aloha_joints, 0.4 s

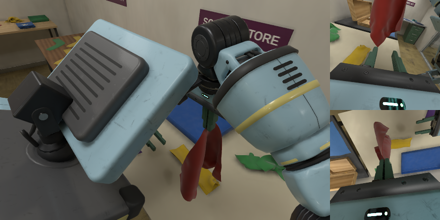R joints 151 31 -74 99 115 -112 -104, 431 -135 411, 16 1 -99, 0 100 1, 2. L joints 87 57 -70 119 140 -33 -72, 432 62 166, 0 -99 -17, -100 0 1, 39. Torso joints 361. Base. Camera 125 -311 714, 53 58 -62, 75 -66 2
[1.511, 0.992, -1.215, 2.077, 2.447, -0.580, -1.257, 0.36, 2.640, 0.547, -1.290, 1.733, 2.004, -1.955, -1.815, 0.02, 0.361, 0.000, 0.000, 0.000]

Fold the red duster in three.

[1.511, 0.990, -1.216, 2.076, 2.445, -0.579, -1.256, 0.36, 2.640, 0.545, -1.285, 1.741, 1.990, -1.958, -1.845, 0.03, 0.361, 0.000, 0.000, 0.000]
